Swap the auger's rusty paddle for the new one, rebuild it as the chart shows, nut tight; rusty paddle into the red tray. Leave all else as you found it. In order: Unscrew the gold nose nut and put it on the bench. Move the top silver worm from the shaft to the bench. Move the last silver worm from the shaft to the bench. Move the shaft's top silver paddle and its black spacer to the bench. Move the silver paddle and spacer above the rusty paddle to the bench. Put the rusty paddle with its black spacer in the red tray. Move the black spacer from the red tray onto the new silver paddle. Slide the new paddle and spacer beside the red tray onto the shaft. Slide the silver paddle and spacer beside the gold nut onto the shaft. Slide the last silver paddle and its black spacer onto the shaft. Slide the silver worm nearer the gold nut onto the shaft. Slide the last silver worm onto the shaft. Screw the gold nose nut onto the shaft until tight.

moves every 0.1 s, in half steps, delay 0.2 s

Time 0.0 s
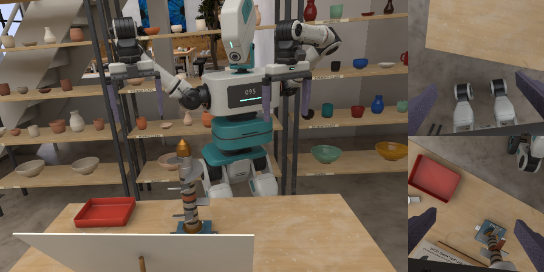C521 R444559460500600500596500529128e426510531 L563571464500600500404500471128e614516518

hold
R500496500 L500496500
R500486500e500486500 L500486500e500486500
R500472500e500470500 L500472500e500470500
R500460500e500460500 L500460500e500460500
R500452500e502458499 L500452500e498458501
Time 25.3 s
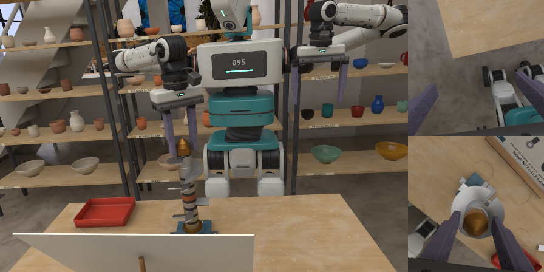C521 R481575421500600500411500454051e435517479 L588560466500600500401500513128e657504492

R500500500500612500500
R500500500500616500500e499490503
R500500500500616500500
R500500500500616500500
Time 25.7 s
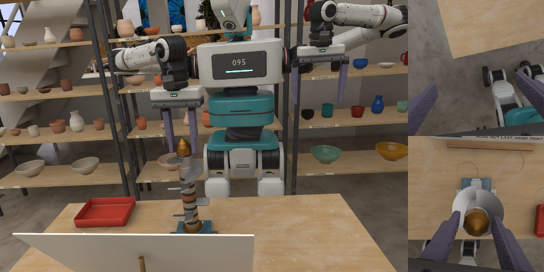C521 R481575421500600500409500542051e435515479 L588560466500600500401500513128e657504492

R500500500500616500500e503490501
R500500500500616500500
R500500500500616500500
R498500501500616500500e503488501
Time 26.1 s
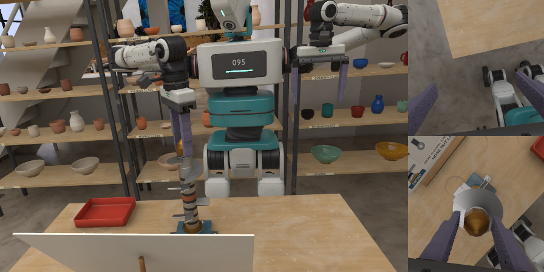C521 R481575421500600500464500593051e435514480 L588560466500600500401500513128e657504492

R500500500500616500500
R500498500500616500500e504484502
R500500500500616500500
R500500500500616500500
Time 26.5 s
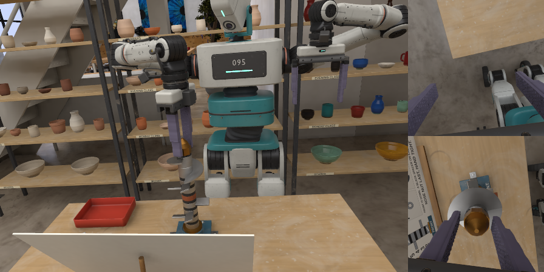C521 R481575421500600500550500587051e435512480 L588560466500600500401500513128e657504492

R501502502502616499500e503492501
R500500500500616500500
R500498500500616500500e504486502
R500500500500616500500
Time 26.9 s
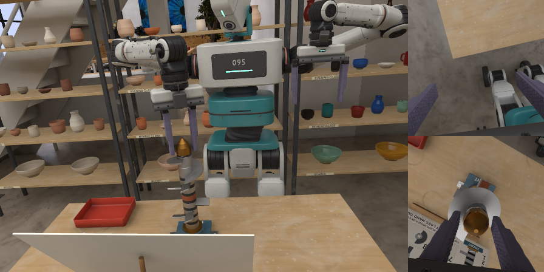C521 R481575421500600500599500516051e435510481 L588560466500600500401500513128e657504492

R500500500500616500500e505484504
R500500500500608500500
R500498500499592498478
R500500500499554498500
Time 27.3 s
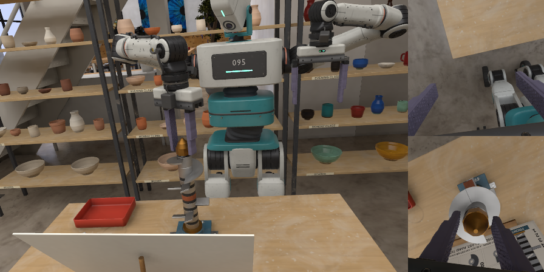C521 R481575421500600500569501428051e437506481 L588560466500600500401500513128e657504492

R500500500500518500500
R500500500
hold
R500500500500500500500
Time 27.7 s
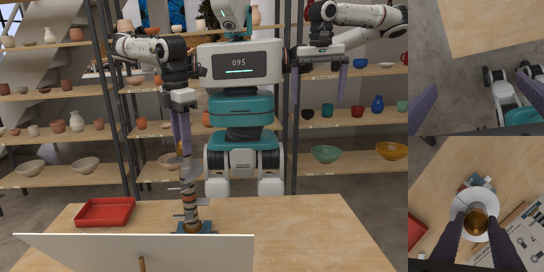C521 R481575421500600500549500413038e436506481 L588560466500600500401500513128e657504492

R500500500500494500500
R500500500500460500500
R500500500500422500500e499504498
R500500500500400500500
R500500500500388500500
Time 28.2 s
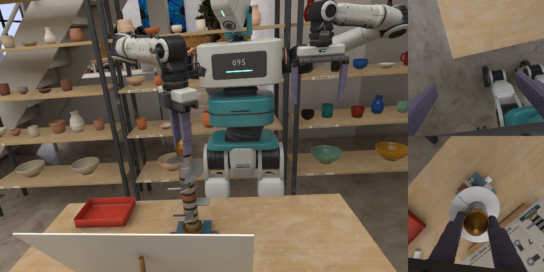C521 R481575421500600500560500420038e436506481 L588560466500600500401500513128e657504492

R500500500500384500500e498512497
R500500500500384500500
R500500500500384500500
R500500500500384500500e499508498
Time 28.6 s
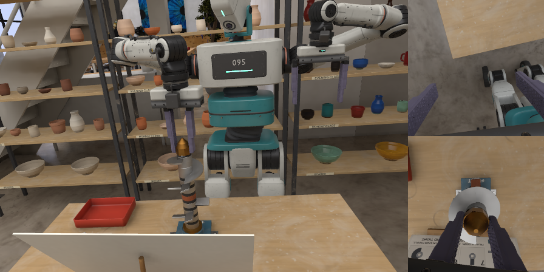C521 R481575421500600500599500489038e436509481 L588560466500600500401500513128e657504492

R500500500500384500500
R500500500500384500500
R499500498500382500500e499508498
R499500498500382500500
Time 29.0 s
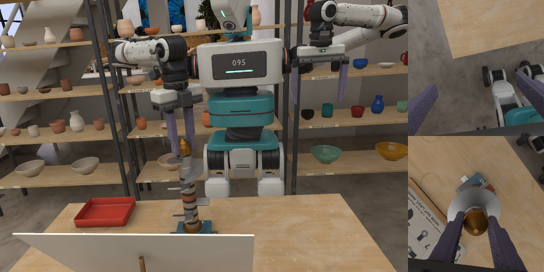C521 R481574421500600500571500570038e435511480 L588560466500600500401500513128e657504492

R499500498500384500500
R499500498500384500500e499506498
R499500498500384500500
R499500498500384500500
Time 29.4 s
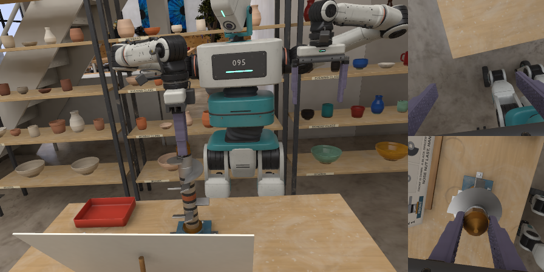C521 R481574421500600500479500598038e435514480 L588560466500600500401500513128e657504492

R499500498500384500500e501508497
R499500498500384500500
R499500498500384500500e500504500
R499500498500386500500
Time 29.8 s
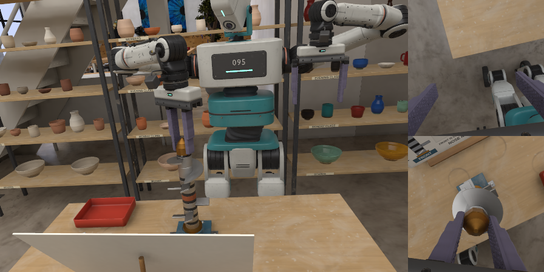C521 R481574421500600500417500556038e434515479 L588560466500600500401500513128e657504492

R499500498500392500500
R499500498500406500513e498502501
R499500498500444500500
hold
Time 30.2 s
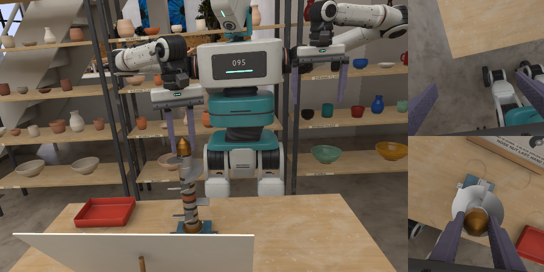C521 R481574421500600500406500465038e434517479 L588560466500600500401500513128e657504492

hold
hold
hold
hold
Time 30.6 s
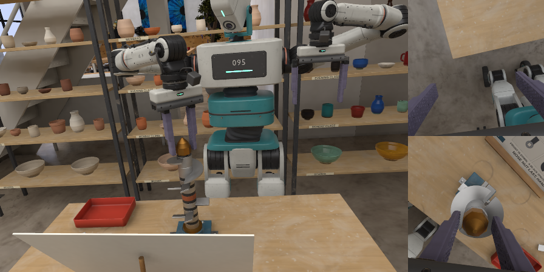C521 R481574421500600500413500451051e434517479 L588560466500600500401500513128e657504492

R503500501500534500500
R503500501500570500500
R500500500500596500500
R500500500500610500500e499490503
R500500500500614500500
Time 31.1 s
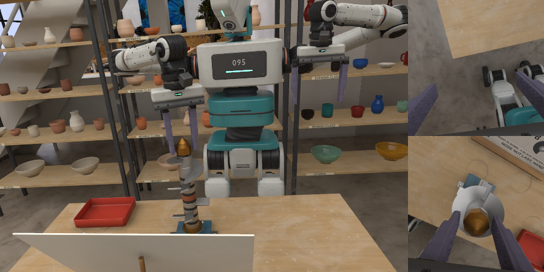C521 R481574421500600500401500484051e435517479 L588560466500600500401500513128e657504492

R500498500500616500500
R500500500500616500500e501490502
R500500500500616500500
R500500500500616500500e500486504
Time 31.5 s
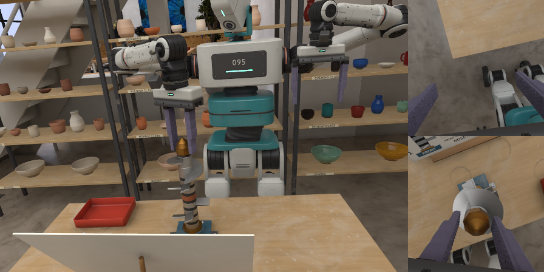C521 R481574421500600500424500565051e435516479 L588560466500600500401500513128e657504492

R498502501500616500500
R500500500500616500500
R500498500500616500500e503490501
R500498500500616500500
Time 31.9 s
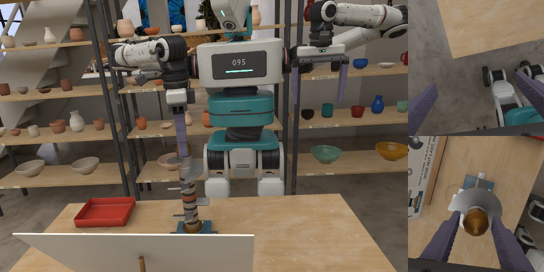C521 R481574421500600500503500600051e435513480 L588560466500600500401500513128e657504492

R500500500500616500500
R500502500500616500500e504488502
R500500500500616500500
R500498500500616500500e504486502
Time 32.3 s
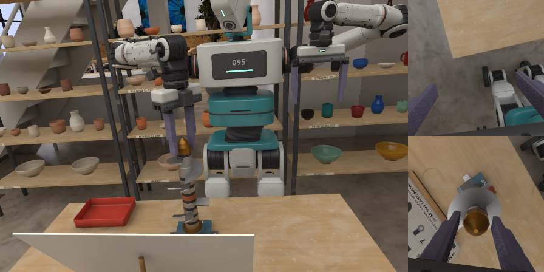C521 R481574421500600500579500561051e435511480 L588560466500600500401500513128e657504492

R501500502502618499500
R500500500499618498500e502486503
R500502500500616500500
R500500500500616500500
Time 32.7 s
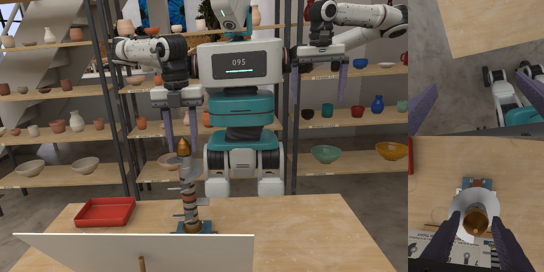C521 R481574421500600500594500466051e436508481 L588560466500600500401500513128e657504492

R500500500500616500500e505484504
R500500500499616498500
R500498500500614500500
R500500500500600500500e507484503
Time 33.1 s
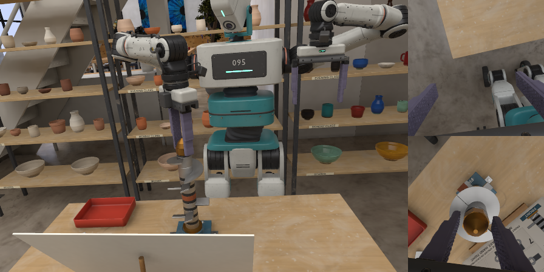C521 R481574421500600500544500410051e437505481 L588560466500600500401500513128e657504492

R500500500500582500478
R500500500500548500500
R500500500
hold
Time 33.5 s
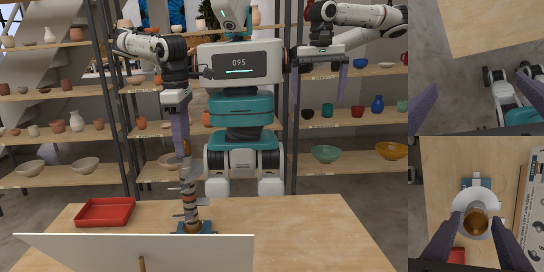C521 R481574421500600500476500403051e438502482 L588560466500600500401500513128e657504492

R500500500500500500500
hold
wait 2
R500500500500466500500
R500500500500428500500
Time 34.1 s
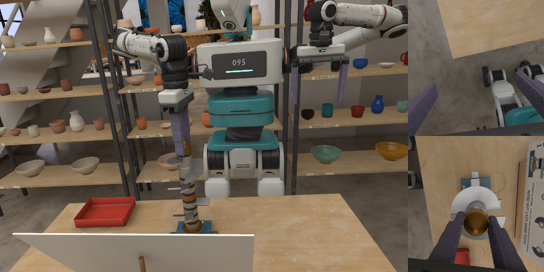C521 R481574421500600500473500404038e438502482 L588560466500600500401500513128e657504492

R500500500500404500500e495510499
R499500498500392500500
R499500498500386500500
R499500498500384500500e495514499
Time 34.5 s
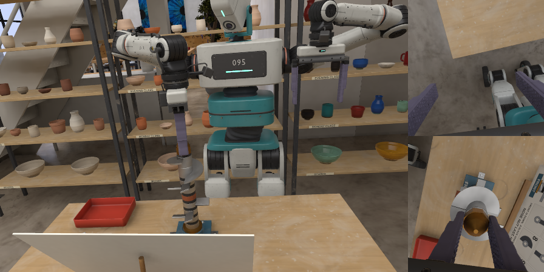C521 R481574421500600500519500402038e437504482 L588560466500600500401500513128e657504492

R499500498500382500500
R499500498500384500500e496512498
R499500498500384500500
R499500498500384500500e500510496
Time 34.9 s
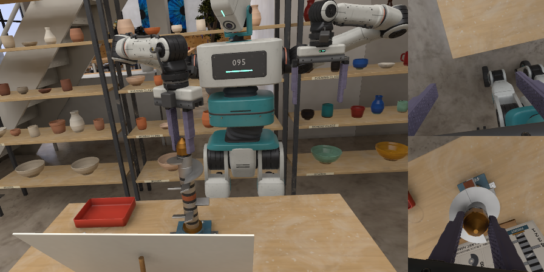C521 R481574421500600500593500462038e436508481 L588560466500600500401500513128e657504492

R499500498500384500500
R499500498500384500500e499506498
R501498497500382500500
R502498499500382500500
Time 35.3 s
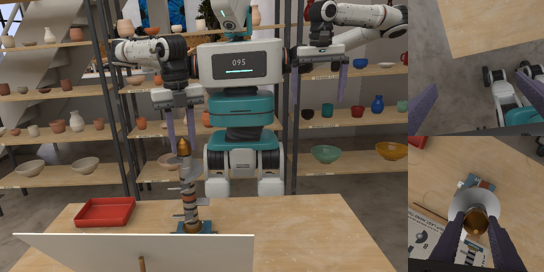C521 R481574421500600500588500547038e435510481 L588560466500600500401500513128e657504492

R502498499500384500500
R502498499500384500500e501506497
R502498499500384500500
R502498499500384500500
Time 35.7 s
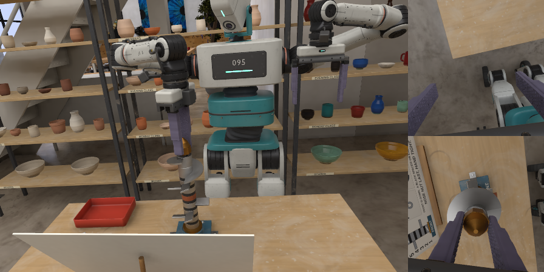C521 R481574421500600500529500596038e434513480 L588560466500600500401500513128e657504492

R500498500500384500500e501506497
R500498500500384500500
R500498500500382500500
R500498500500382500500e500504500
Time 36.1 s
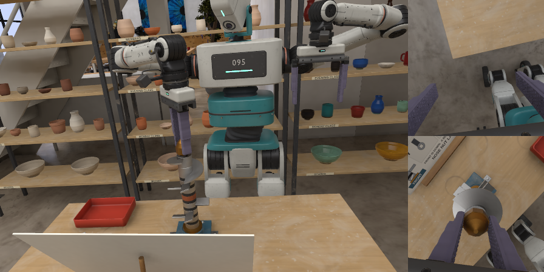C521 R481574421500600500436500577038e434515480 L588560466500600500401500513128e657504492

R500498500500384500500
R500498500498386501500
R500498500498398501500e502502496
R500498500500418500513
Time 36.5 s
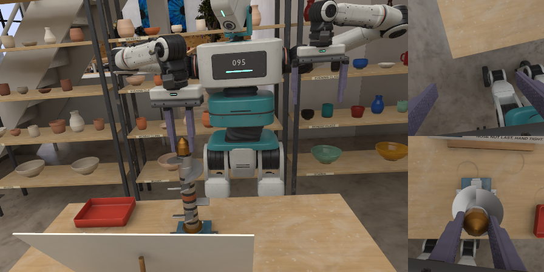C521 R481574421500600500400500499038e434517479 L588560466500600500401500513128e657504492

R500498500500452500500
hold
R500500500500498500500
hold
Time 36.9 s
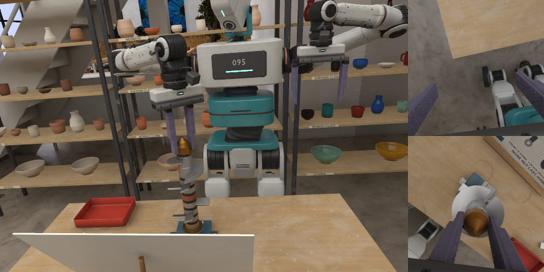C521 R481574421500600500413500451045e434517479 L588560466500600500401500513128e657504492

hold
hold
R500500500500534500500
R500500500500572500500e499492503
R500500500500596500500
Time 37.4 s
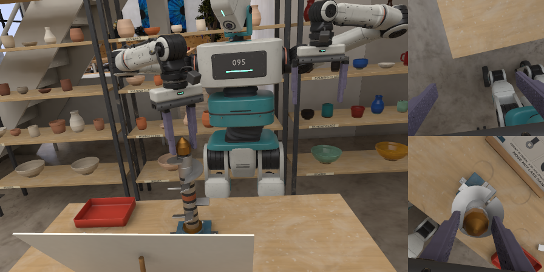C521 R481574421500600500408500460051e434517479 L588560466500600500401500513128e657504492

R500500500500608500500
R500500500500614500500e499492503
R500500500500616500500
R500500500500618500500
